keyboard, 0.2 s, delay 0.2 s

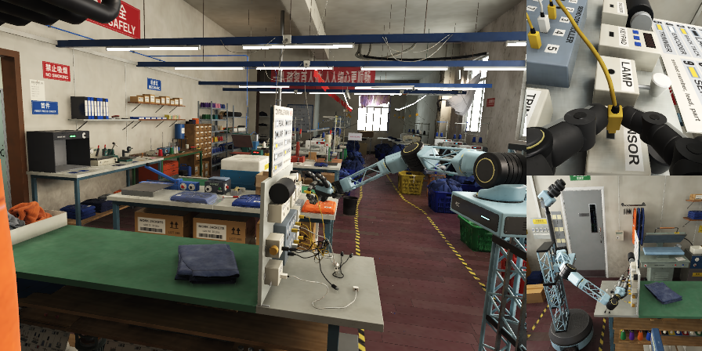R 249 371 1873, -64 -8 -76, 13 -99 0, 7, tips 0 -16 175, 30 95 176, 0 14 178, -30 94 177. Base. Camera 702, 0 15 99, 100 -3 0

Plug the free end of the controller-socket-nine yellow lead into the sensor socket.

> x7
